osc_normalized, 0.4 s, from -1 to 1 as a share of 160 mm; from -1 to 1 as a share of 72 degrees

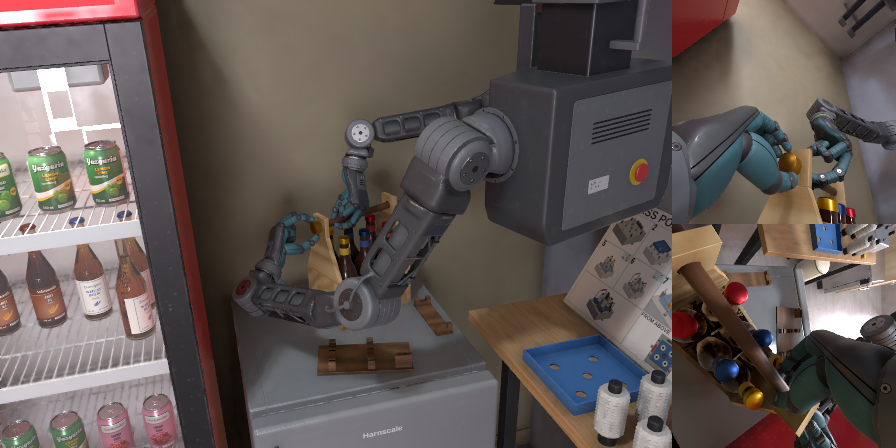R 519 207 268, 40 51 -76, -87 -7 -50, 11, tips 15 31 124, 24 56 125, 6 57 124, -10 43 56. L 516 286 266, 9 -100 -1, -49 -4 -87, 31, tips 15 -24 124, 24 -70 126, 6 -70 126, -10 -42 56. Base. Camera -693 882 843, 81 -44 -39, -50 -86 -6

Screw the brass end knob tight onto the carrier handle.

[0.000, 0.000, 0.000, 0.000, 0.000, 0.000, 1.00, 0.000, 0.000, 0.000, 0.000, 0.000, 0.000, 0.000, 0.000, 0.000, 0.000, 0.000, 0.000, -0.001, 0.009, 0.007, -0.054, 0.634, 0.001, 0.15, 0.000, 0.016, 0.001, 0.001, -0.016, 0.000, 0.000, -0.013, 0.000, 0.000, 0.007, 0.053, 0.000, 0.000, 0.000]
